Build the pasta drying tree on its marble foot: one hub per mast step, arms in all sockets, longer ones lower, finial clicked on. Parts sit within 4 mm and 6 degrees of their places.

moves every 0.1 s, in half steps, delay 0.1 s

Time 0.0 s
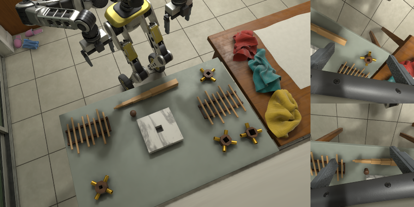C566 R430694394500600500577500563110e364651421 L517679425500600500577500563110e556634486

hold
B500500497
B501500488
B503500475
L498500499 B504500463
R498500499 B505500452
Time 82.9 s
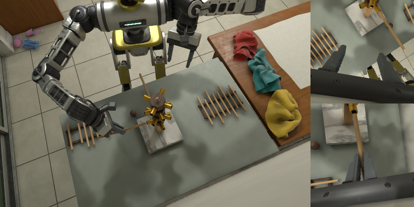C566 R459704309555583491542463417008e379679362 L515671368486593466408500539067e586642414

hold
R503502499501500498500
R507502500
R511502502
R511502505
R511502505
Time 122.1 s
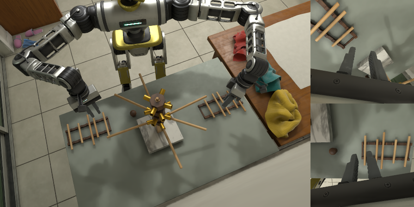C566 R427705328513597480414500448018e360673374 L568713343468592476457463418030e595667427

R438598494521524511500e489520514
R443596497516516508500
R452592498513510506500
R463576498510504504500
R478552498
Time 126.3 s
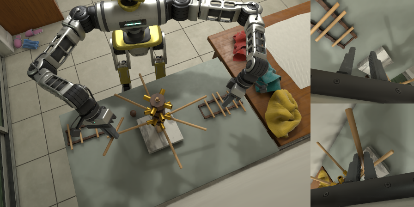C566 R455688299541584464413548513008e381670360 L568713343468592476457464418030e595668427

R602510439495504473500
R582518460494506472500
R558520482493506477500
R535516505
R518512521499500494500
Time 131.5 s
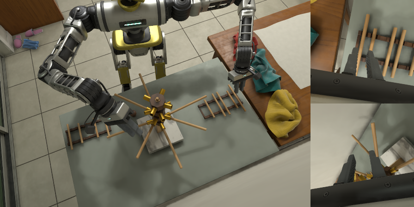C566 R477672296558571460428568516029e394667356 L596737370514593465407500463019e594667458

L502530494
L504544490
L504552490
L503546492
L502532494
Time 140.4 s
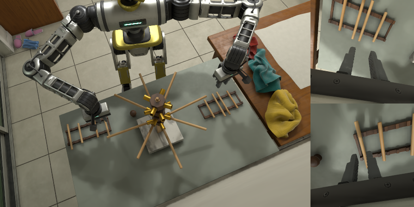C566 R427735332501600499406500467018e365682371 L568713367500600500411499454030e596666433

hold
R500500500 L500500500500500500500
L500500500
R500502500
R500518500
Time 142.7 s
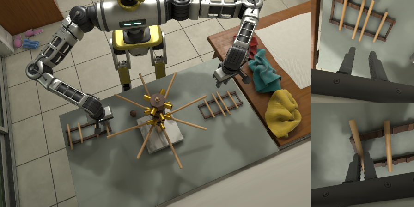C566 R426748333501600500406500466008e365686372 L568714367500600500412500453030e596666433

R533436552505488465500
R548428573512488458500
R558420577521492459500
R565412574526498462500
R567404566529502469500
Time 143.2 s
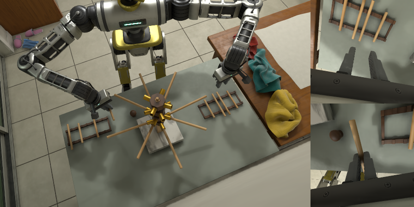C566 R437729348531595509414532460008e357682379 L568713367500600500412500453030e596666433

R571400556530504474500
R574400547530506479500
R576400536531510481500
R578400526526510485500
R583402515522508488500e561470449
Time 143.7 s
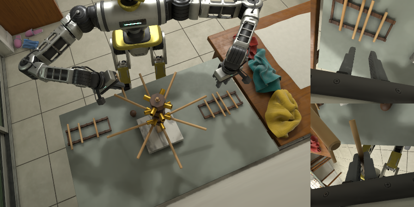C566 R456702363553580530423560477008e363679372 L568713367500600500412500453030e596666433

R587408501518504490500
R586416488511500493500
R574440473505498496500
R557466462499496497500
R536488461
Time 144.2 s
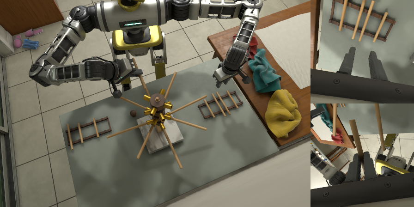C566 R477680363559571539427567488008e384670359 L568713367500600500412500453030e596666433

R520502468
R507504481
hold
hold
hold
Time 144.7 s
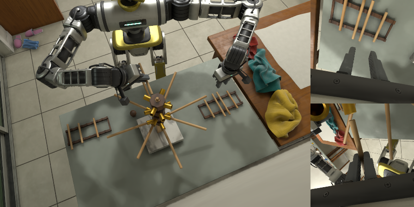C566 R484677355559571540428568486008e390669357 L568713367500600500412500453030e596666433

R501500498
R502502494
R501502491498500499500
R502502489
R504502490
R504502490
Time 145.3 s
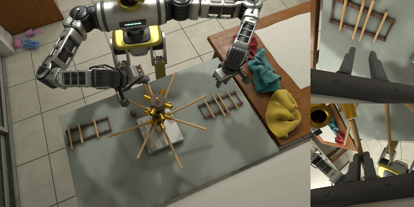C566 R484678354559571539428568486008e391669356 L568713367500600500412500453030e596666433

R504502490
R504502490
R504502490
R504502490
R504502490
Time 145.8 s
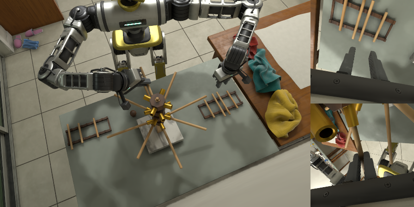C566 R485678351559571539428568486008e393669356 L568713367500600500412500453030e596666433

R505502489
R505502489
R504502490
R504502490
R503502492
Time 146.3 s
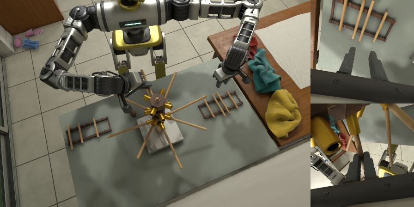C566 R486679348559571539428568486008e394669355 L568713367500600500412500453030e596666433

R502502494
R502500497
hold
R500500500
hold
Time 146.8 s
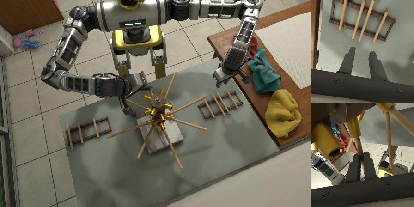C566 R487679347559571539428568486008e395669355 L568713367500600500412500453030e596666433

R500500500500500500521
hold
hold
hold
R493492496
R483480489
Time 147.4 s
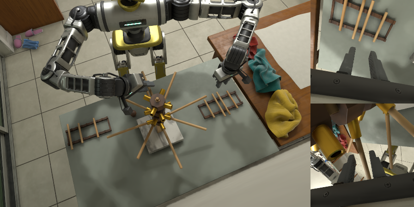C566 R487679347559571539428568486029e395669355 L568713367500600500412500453030e596666433

R471470482
R464464478498500499500
R450476471491504499500
R434502463479508499500
R418530458471510501489
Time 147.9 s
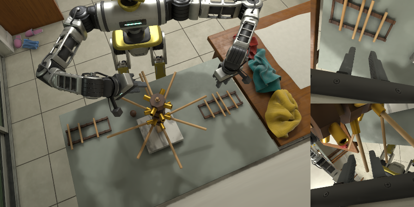C566 R480672343560571538428568485029e391666356 L568714367500600500412500453030e596666433

R409552457468512506500
R406566457466514512500
R406572462469512516500
R405574466472510518500
R404576468476510520500
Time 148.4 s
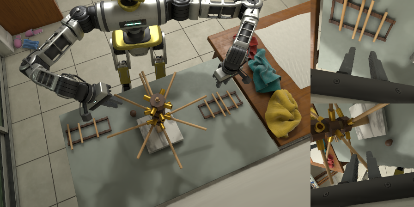C566 R454686330557582506422556474018e370670366 L568713367500600500412500453030e596666433

R405576471477510521500
R403574474480508520500
R401572478482506522500
R400572482481506523500
R401570485483504523500
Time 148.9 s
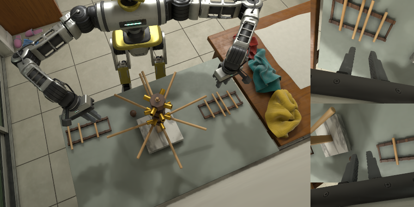C566 R427707322540590484411534471018e355675380 L568713367500600500412500453030e596666433

R399568488484502521500
R397566492484500521500
R394564495486500522500
R398560500488498519500
R406554502490496515500
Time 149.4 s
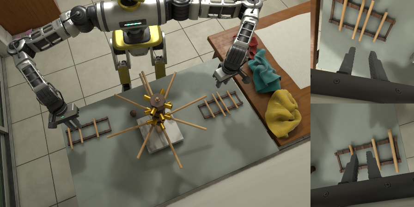C566 R399726319520593469405511469018e345676395 L568713367500600500412500453030e596666433

R426546505494498513500
R452534505497498508500
R476520501498498503500
R491508499
R497502501
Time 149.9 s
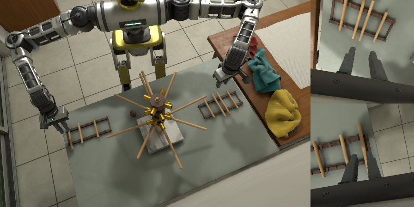C566 R382737320513593465406500466018e342675403 L568713367500600500412500453030e596666433

hold
hold
R503520495
R504540490e506508487
R505550489e508512484
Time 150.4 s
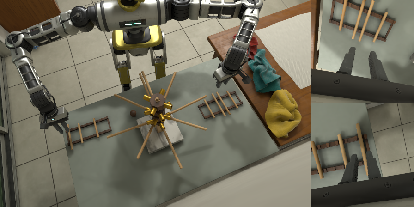C566 R381739319513593464406500466018e342676402 L568713367500600500412500453030e596666433

R504548490e509512482
R504540493 L500500500
R502524494
R501512498
hold
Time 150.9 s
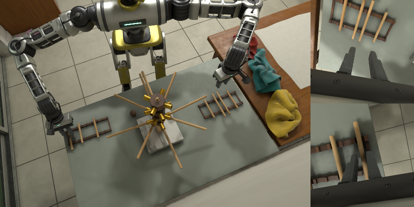C566 R382750317513593465406500466018e344679398 L568713367500600500412500453030e596666433

hold
R500500500500500500481
hold
hold
hold
hold
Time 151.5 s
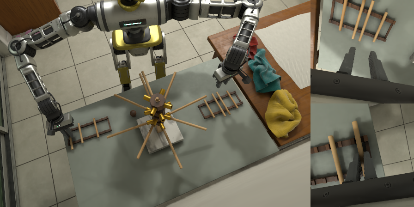C566 R382751317513593465406500466008e344679398 L568713367500600500412500453030e596666433

hold
R500482500
R501462498
R512450496492492502500
R530448493484480507500
R553442491479464511500
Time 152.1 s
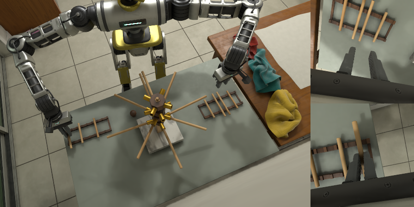C566 R384743316513591461407497462008e343677399 L568713367500600500412500453030e596666433

R578438492478448512500
R594434498481436512500
R599428501487432513500
R599424504493432512500
R598420503495434511500
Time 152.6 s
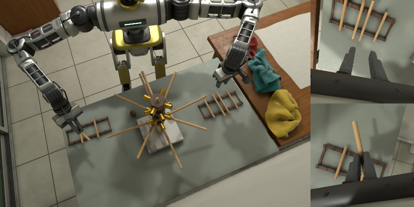C566 R407724316526586457442479422008e345676395 L568713367500600500412500453030e596666433

R595418503495436511500e538486436
R592418504496438510500e544476433
R590416500496442510500e553478432
R589414494495446511500e565474427
R588416492493450512500
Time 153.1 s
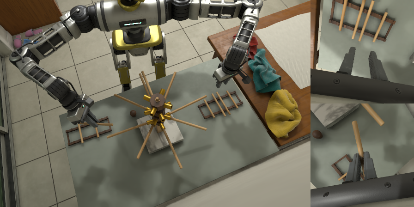C566 R433701316538588473497472404008e356672378 L568713367500600500412500453030e596666433

R586416488490454512500
R583418481489462514500
R579426476487470518500
R569446480485480516500
R558468487487488513500
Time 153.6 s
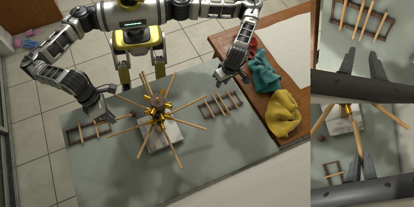C566 R456679312534591478537465414008e380660361 L568713367500600500412500453030e596666433

R544488497493496507500
R532502506
R517504506
hold
hold
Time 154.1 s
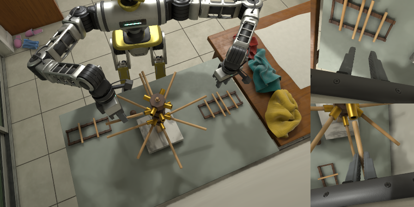C566 R465677312530592475541463417008e390656358 L568713367500600500412500453030e596666433

hold
R502502501500498500500
R504504500499498502500
R507504500
R508502503
R510502504
R510502504
